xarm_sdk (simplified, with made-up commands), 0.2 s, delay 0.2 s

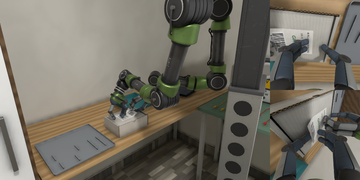R 480 -21 104, 55 56 -62, 24 60 76, 18, tips 0 -20 145, 12 15 147, -12 15 147. L 520 86 94, 2 4 -100, 33 94 4, 34, tips 0 25 145, 12 -25 147, -12 -28 147. Base. Camera -162 926 653, 52 -78 -35, -84 -54 -3
right.set_servo_cartesian([479.5, -21.3, 104.4, 129.1, 11.3, 144.8])
right.set_gripper_position(119)
right.move_thumb(0.0, -19.7, 145.5)
right.move_index(11.5, 14.9, 146.6)
right.move_middle(-11.5, 15.2, 146.6)
left.set_servo_cartesian([520.3, 86.2, 94.3, 177.7, 0.6, 160.9])
left.set_gripper_position(231)
left.move_thumb(0.0, 25.0, 145.2)
left.move_index(11.5, -24.6, 146.7)
left.move_middle(-11.5, -28.0, 146.7)
base.move(0.0, 0.0, 0.0)

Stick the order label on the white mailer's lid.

right.set_servo_cartesian([477.9, -25.4, 104.6, 129.4, 11.2, 144.9])
right.set_gripper_position(104)
right.move_thumb(0.0, -17.7, 144.5)
right.move_index(11.5, 15.7, 146.8)
right.move_middle(-11.5, 15.1, 146.9)
left.set_servo_cartesian([519.6, 88.0, 88.0, 177.0, 0.0, 161.1])
left.set_gripper_position(214)
left.move_thumb(0.0, 25.3, 145.3)
left.move_index(11.5, -24.2, 146.7)
left.move_middle(-11.5, -22.7, 147.8)
base.move(0.0, -0.1, 0.0)
